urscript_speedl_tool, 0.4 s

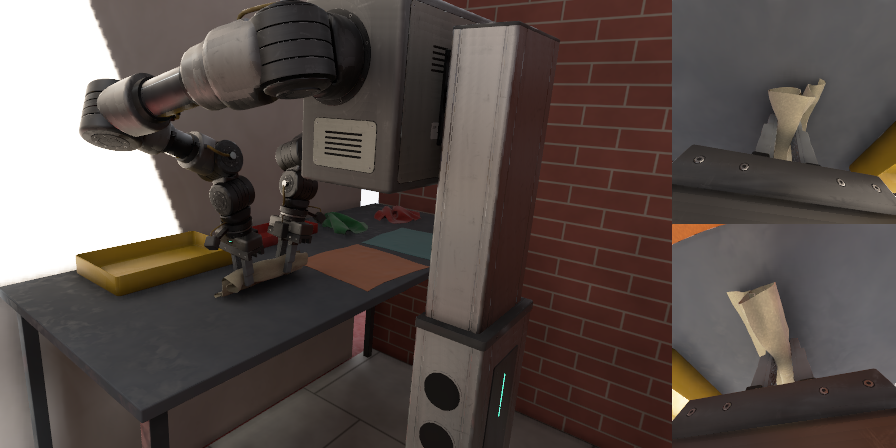R -115 403 1122, -15 98 -11, 77 5 -64, 19. L -196 404 1030, 9 98 18, -76 -5 64, 19. Base. Camera 448, 1 25 97, 100 -4 0

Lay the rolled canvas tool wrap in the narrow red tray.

speedl(in_tool([-0.015, -0.003, -0.080, 0.00, 0.00, 0.00]), a=5) # right
rq_move(232) # right
speedl(in_tool([-0.016, 0.006, -0.080, 0.00, 0.00, 0.00]), a=5) # left
rq_move(233) # left
set_base([0.000, 0.000, 0.000])
